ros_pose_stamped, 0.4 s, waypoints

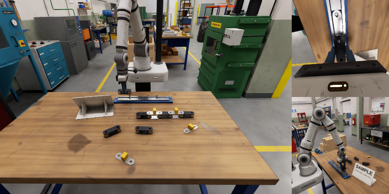R 388 -114 86, 0 1 -100, 100 -3 0, 30. Base. Camera 1261 33 551, -86 0 -51, 0 100 -1
pose: {position: {x: 0.3880, y: -0.1138, z: 0.0864}, orientation: {x: -0.716, y: -0.698, z: -0.001, w: 0.005}}
gripper: {position: 0.0296}
base: {forward: 0.0000, left: 0.0000, turn_left: 0.000}

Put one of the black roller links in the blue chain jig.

pose: {position: {x: 0.3897, y: -0.1138, z: 0.0866}, orientation: {x: -0.716, y: -0.698, z: -0.001, w: 0.005}}
gripper: {position: 0.0000}
base: {forward: -0.0063, left: 0.0000, turn_left: 0.000}
